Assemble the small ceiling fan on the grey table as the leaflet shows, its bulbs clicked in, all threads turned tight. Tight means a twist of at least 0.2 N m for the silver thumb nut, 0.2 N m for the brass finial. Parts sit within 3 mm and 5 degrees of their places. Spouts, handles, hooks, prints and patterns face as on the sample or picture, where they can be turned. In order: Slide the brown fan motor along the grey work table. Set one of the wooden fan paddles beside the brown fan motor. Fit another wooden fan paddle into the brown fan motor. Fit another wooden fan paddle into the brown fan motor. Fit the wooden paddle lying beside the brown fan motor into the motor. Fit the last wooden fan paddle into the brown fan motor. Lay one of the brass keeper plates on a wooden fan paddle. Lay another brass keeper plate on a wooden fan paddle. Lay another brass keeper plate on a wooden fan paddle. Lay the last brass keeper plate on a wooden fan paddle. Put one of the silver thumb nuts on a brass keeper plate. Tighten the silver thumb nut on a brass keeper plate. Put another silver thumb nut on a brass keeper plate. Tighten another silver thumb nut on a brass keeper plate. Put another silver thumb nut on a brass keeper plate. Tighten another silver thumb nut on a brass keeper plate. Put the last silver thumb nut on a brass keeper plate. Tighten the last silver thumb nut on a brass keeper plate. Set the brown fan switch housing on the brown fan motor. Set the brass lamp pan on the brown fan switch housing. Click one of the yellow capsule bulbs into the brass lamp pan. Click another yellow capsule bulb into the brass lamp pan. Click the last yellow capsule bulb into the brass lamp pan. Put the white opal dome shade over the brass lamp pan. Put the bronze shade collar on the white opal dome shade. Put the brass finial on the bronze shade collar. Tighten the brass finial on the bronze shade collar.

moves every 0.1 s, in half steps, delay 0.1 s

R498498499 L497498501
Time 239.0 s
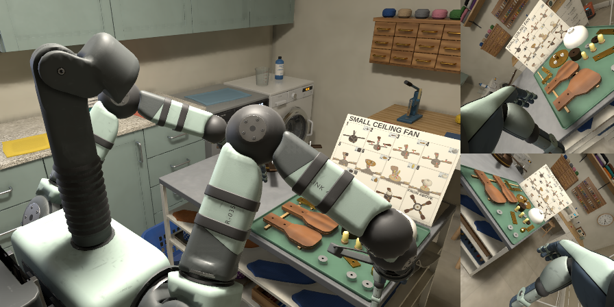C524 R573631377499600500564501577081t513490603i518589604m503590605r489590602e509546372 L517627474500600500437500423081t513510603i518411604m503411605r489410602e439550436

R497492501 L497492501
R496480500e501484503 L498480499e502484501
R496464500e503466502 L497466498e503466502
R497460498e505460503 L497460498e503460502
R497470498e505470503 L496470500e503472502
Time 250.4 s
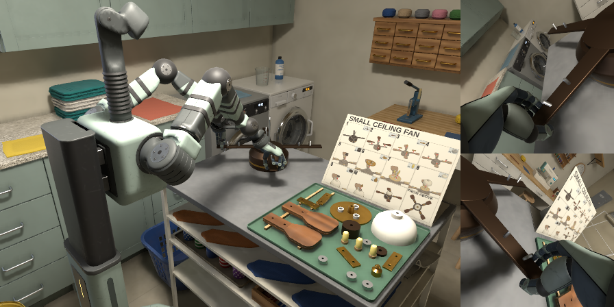C524 R540655556500600500600500500033t513515605i520561606m505560605r492534556e488559512 L489653610500600500498500400032t513483604i518438606m504439606r490439602e438561568

Rt500505500i500494500m500497500 Lt500496500i500501499r500505500
Rt500501500i500498500m500499500 Lt500495499i500505499m500503499r500501500
Rt501515496i499492498m500493497r500500498 Lt502480494i500513496m500508498r500503499
R497500498t502529490i498485495m499486494 Lt504468487i499521493m500512497r500506498
Rt504538482i497480492m499481491r500500497 Lt504464483i499523491m500512496r500507498
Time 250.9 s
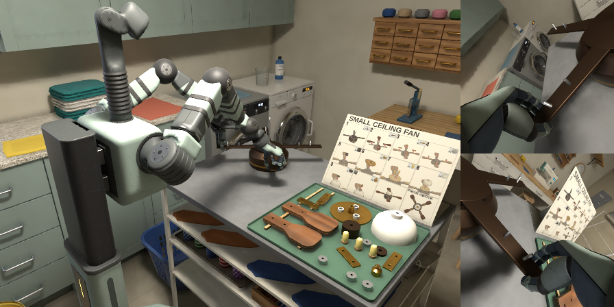C524 R540655556500600500600500500025t513520605i520557606m505557605r492534554e488559512 L489653611500600500498500400025t513479604i518442605m503442605r489442602e438561568

Rt504536483 Li499523491
Rt504537483i498479492m500480491r500500498
Ri498478492r500500498 Lm501512496
Rm499480491r500500498
R495498497 L496498495
R482498484t504537482i498479492r500500498 L483498482
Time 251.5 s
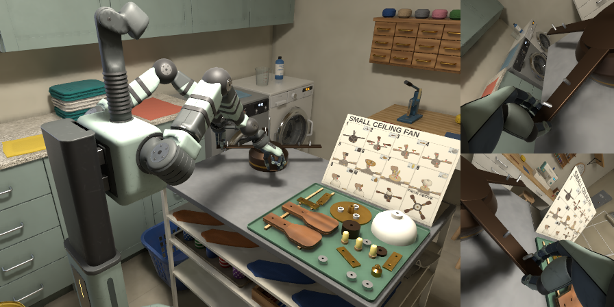C524 R540655556500600500600500499024t513520605i519557605m507557605r492534551e488559512 L488653610500600500497500400024t512479604i517443605m504442605r489442602e438561568

R466500467 L466498467
R450500452 L452498453
R439498443t502534484i495476491m497478490r500501498 L441498444499498502500
R434496439t502534483i495476491m497477490 L435496438
R445484449t502527486i496476491m498487495 L439496440t503467484r501507498
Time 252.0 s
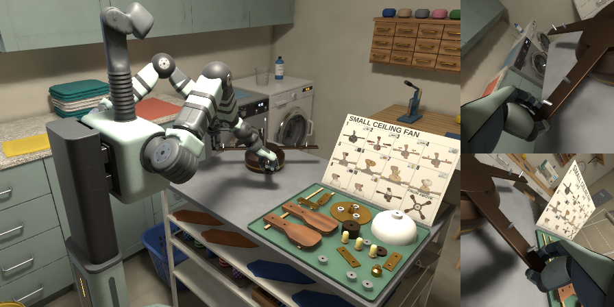C524 R532657549500600499600500500009t514531602i519555605m506550602r492534549e486554509 L482653604501600501497501400024t514477603i517441605m504440606r489440603e435556568

R449486454i498479493m499490497r500501499 L442498447
R450488459 L447500450
R450490459t502521489m500496499r500501499 L447500450
R450488456501500498500i496480492e498484485 L443498448
R449488454e509488482 L443496445
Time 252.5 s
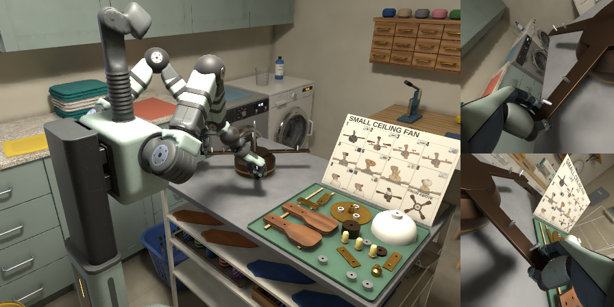C524 R521657537500600499600500499000t514536600i521552604m505545602r492536547e482548506 L470653592501600501497501400024t514476603i517440606m504440606r490440603e431551565

R448488455e502488485 L441496444
R446488459t502522488i491483494e488486493 L442498447
R446488459501498498500e480486494 L445498449
R447490460i491480492e482488495 L447498450
R454490461e492492495 L448498451
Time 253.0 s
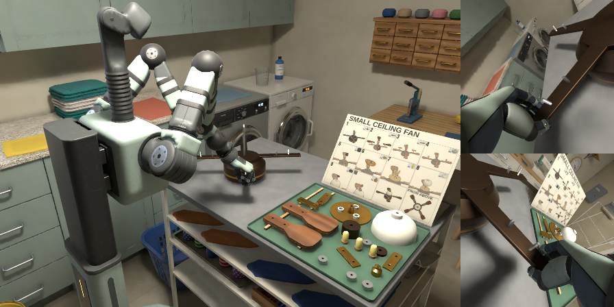C524 R509656526499600500600501498000t515537600i523553604m505545602r492536547e481545503 L459653581501600500497500400024t514476603i517440606m504440606r490440603e429547562

R469490474e500496496 L463498465
R483490489
Rt502520489i493479491
hold
Rt502516492i495484494m500497499 Lt502475490i500520494m500511496r500505499
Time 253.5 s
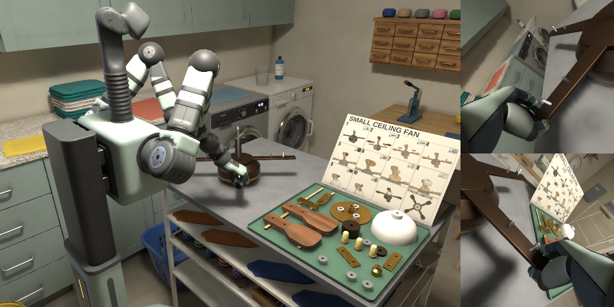C524 R504656521499600500600501499000t513537600i519552604m505544602r492536547e480545502 L454653576500600500497500400024t514476603i517440606m504440606r490440602e429546559

Rt502505498i503494499m500499500 Lt500491498i500507499m500504499r500502500
Rt502500500i507501501m500501500 Lt500499500i500499500m500499500r500499500
Rt502500500i504502501 L494500501t500500499
Rt502501500i502501500m500501500 Lt500499499i499498500m500498500r500498500
Rt502502499i502500500m500501500 Lt500499499r500498500
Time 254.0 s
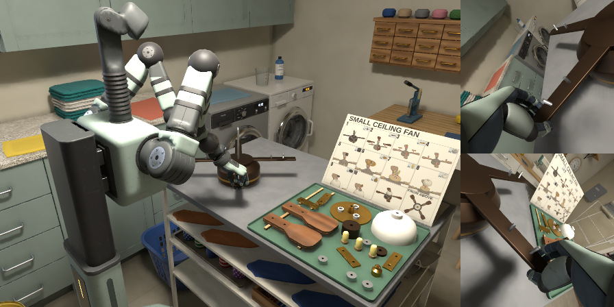C524 R504656521500600500600500499007t512531602i522555605m505546602r492536547e480545502 L453653575500600500498500400028t514480604i518439606m504439606r490439603e429546559

Rt503502498i502502499m500502499 Lt500501500i500496500m500496500r500496500
Rt503497499i501506499m500509500r500499502 Lt499505500i500494500m500494500r500494500
Rt502491501i500511500m500516501r500498505 Lt498509500i501492499m500492499r500492500
Rt501485501i498515500m500521501r500498506 Lt498510500m499493499r500493500
Rt501483501i496515500m500519499r500499505 Lt498507500i500497500m499497500r500496500
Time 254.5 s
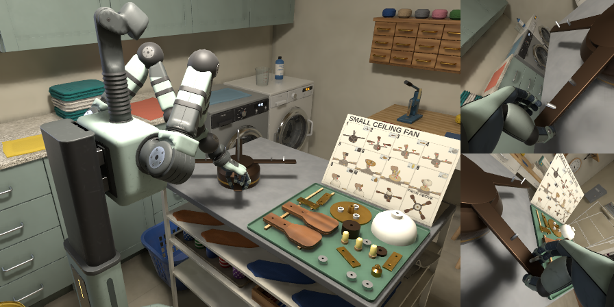C524 R504656522500600500600500499030t513520603i524563605m505561604r492534550e480545503 L453653576500600500498500400045t514489604i517432605m504432605r490432603e429546559

Ri496506500m500509500r500500504 Lt499503500r500499500
Rt499495501i498499501m500500501 Lt500499500m500501500
Rt499501501 L499498497
R499496497r500500501 L499494497
R497476498t499502500 L498474499t500498501
